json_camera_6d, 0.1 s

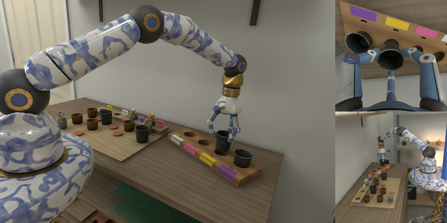R 209 85 792, -5 94 32, -34 -32 88, 54, tips 0 -35 146, 29 17 146, -31 18 146. Base. Camera 435, 5 -94 -33
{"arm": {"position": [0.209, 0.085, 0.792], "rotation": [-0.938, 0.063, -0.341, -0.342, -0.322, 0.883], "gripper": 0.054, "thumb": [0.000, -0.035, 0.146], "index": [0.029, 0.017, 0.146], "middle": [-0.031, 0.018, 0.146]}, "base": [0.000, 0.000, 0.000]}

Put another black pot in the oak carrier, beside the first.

{"arm": {"position": [0.208, 0.086, 0.793], "rotation": [-0.938, 0.066, -0.339, -0.342, -0.321, 0.883], "gripper": 0.040, "thumb": [0.000, -0.030, 0.145], "index": [0.024, 0.013, 0.145], "middle": [-0.025, 0.014, 0.145]}, "base": [0.000, 0.000, 0.000]}
